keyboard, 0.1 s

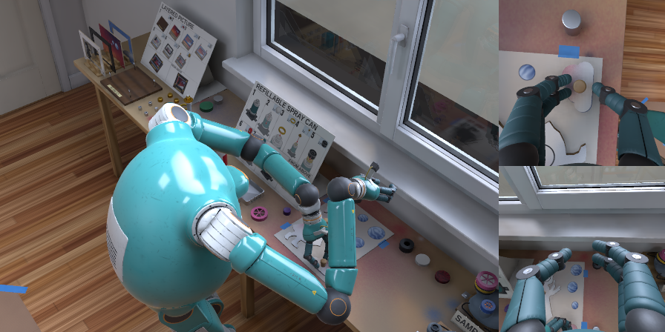R 376 1255 1275, 63 51 58, 68 0 -73, 30, tips 0 -24 146, 12 23 146, -12 23 147. L 214 1531 1221, 23 91 -35, -78 -4 -62, 30, tips 0 24 146, 12 -23 147, -12 -23 147. Base. Camera 1562, -1 68 74, 100 1 0

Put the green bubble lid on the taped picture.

L> a1 r11 w2
